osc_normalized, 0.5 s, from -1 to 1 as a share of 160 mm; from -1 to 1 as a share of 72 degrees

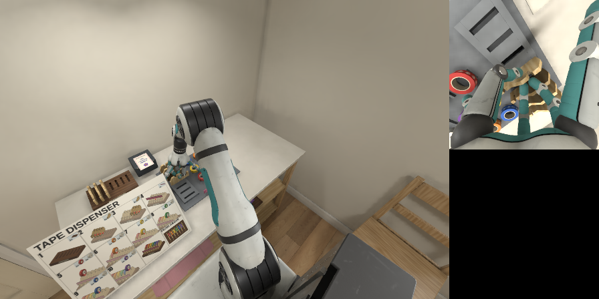R 623 -104 855, 0 26 -97, 100 -1 0, 17, tips 0 -17 147, 113 -37 129, 10 14 147, -10 13 146, -110 -36 132. Base. Camera 5 130 1599, 54 -50 -68, -67 -74 0

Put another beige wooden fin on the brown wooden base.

[-0.002, 0.001, -0.004, 0.000, 0.000, 0.000, 1.00, 0.000, 0.050, 0.000, 0.000, 0.000, 0.000, -0.021, -0.032, 0.000, 0.021, -0.027, 0.001, 0.009, 0.000, 0.003, 0.000, 0.000, 0.000]
